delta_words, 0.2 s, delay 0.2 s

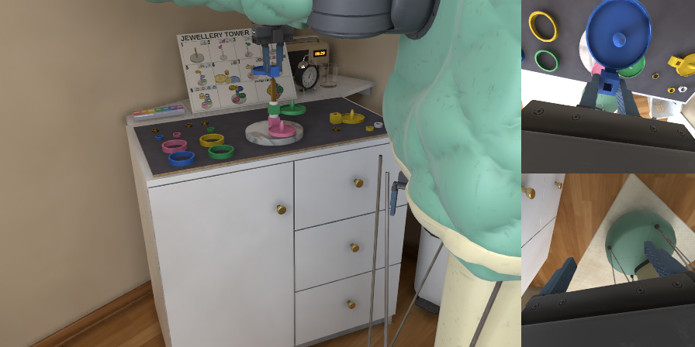R 405 673 1139, -8 98 -16, 90 0 -44, 110. L 27 308 1395, 0 100 0, 93 0 36, 28. Camera 1329, -1 42 91, 100 3 0

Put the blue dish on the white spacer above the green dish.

R right 0 L left 1 down 39 close 8
